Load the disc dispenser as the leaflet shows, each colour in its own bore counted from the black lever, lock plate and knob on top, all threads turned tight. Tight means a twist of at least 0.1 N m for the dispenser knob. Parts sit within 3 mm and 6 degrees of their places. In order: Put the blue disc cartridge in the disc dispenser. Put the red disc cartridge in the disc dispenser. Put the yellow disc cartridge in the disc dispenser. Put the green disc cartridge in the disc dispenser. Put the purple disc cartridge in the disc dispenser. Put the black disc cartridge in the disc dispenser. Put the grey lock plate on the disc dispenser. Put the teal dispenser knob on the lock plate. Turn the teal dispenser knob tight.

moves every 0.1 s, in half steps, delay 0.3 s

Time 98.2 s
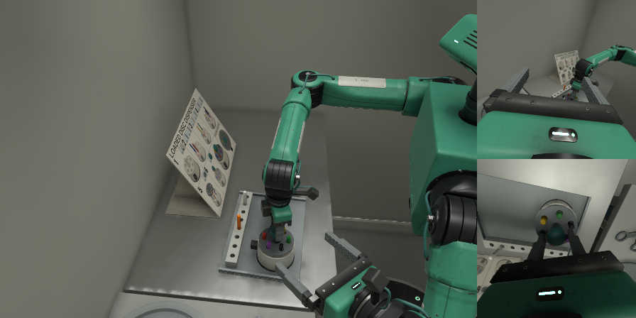C539 R522716425500600500526500403046e551650513 L526643353442507581582503558110e588726311

R502498500
R502498500500500502485
hold
hold
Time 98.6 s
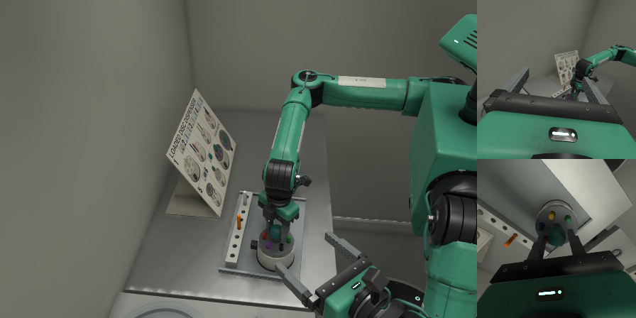C539 R522716426500600500568500427046e551649513 L526643353442507581582503557110e588726311

hold
R504498501500508500500
R504498501500546500500
R504498501500588500500
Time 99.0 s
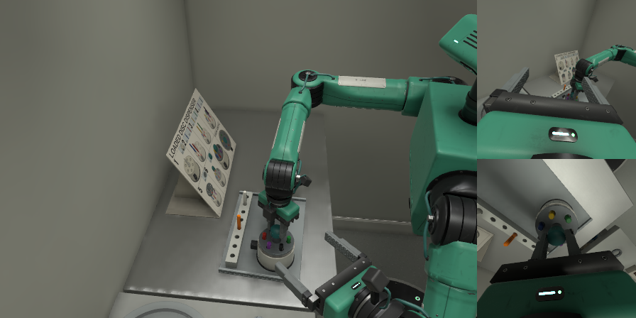C539 R522716426500600500568500427035e551649513 L526643353442507581582503557110e588726311

R504498501500612500500
R504498501500616500500
R504498501500616500500e500496500
R504498501500616500500
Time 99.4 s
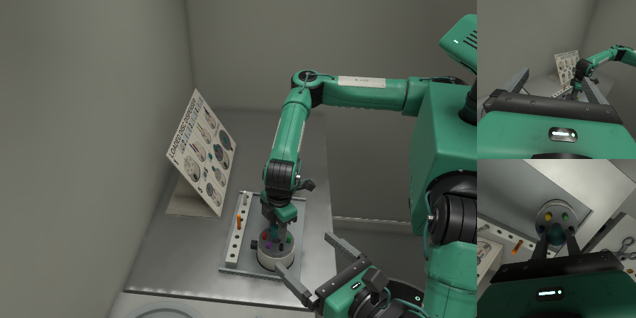C539 R522716426500600500542500409035e551649513 L526643353442507581582503557110e588726311

R504498501500616500500
R504498501500616500500
R504498501500616500500
R502498500500616500500
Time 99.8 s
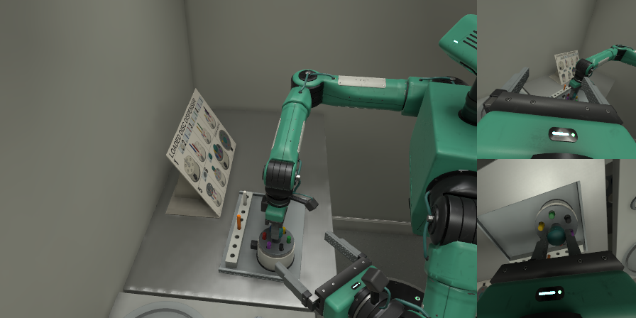C539 R522716426500600500461500408035e551649513 L526643353442507581582503558110e588726311

R502498500500616500500
R502498500500616500500
R502498500500614500500
R502498500500616500500
